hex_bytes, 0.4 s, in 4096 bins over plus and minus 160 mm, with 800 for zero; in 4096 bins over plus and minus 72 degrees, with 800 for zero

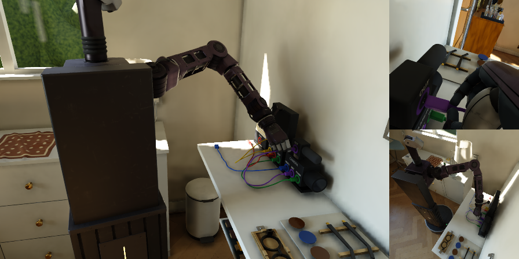R 346 451 867, 48 88 0, 11 -6 -99, 0, tips 13 30 91, 16 45 91, 5 38 53, -8 36 48, -19 34 43. Base. Camera 592, 0 39 92, 100 -1 0

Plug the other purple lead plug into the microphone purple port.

7A88087E8800800800FFF8008008008008008008008008008008008008008008007FE7F7800
